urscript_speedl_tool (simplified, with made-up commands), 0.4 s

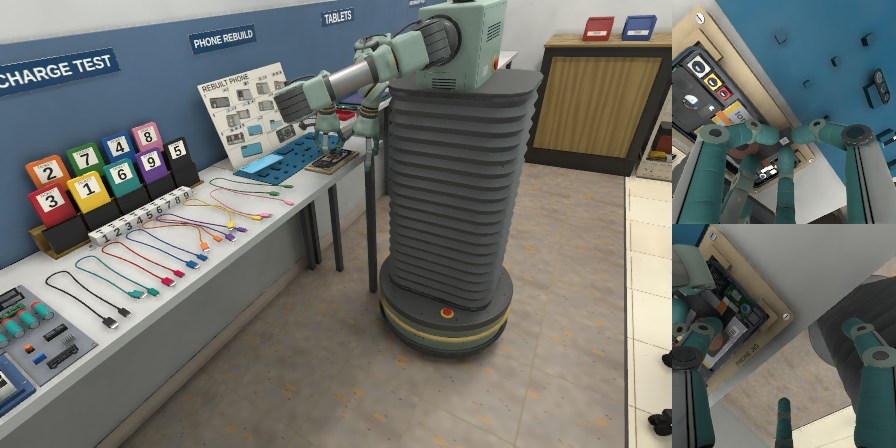R 47 500 1205, -21 98 6, 93 21 -29, 142, tips 0 -82 145, 68 39 146, -68 39 146. L -69 493 1254, -6 100 8, -80 -10 59, 17, tips 0 18 132, 14 -7 132, -15 -6 132. Base. Camera 1310, -4 54 84, 100 8 0

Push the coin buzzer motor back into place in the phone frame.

right: speedl(in_tool([0.001, 0.006, 0.014, 0.00, 0.00, 0.00]), a=5)
right: rq_move(26)
right: set_thumb([0.000, 0.006, 0.002])
right: set_index([0.000, 0.000, 0.000])
right: set_middle([0.000, 0.000, 0.000])
left: speedl(in_tool([0.000, 0.000, 0.000, 0.00, 0.00, 0.00]), a=5)
left: rq_move(252)
left: set_thumb([0.000, 0.000, 0.000])
left: set_index([0.000, 0.000, 0.000])
left: set_middle([0.000, 0.000, 0.000])
set_base([0.000, 0.000, 0.000])
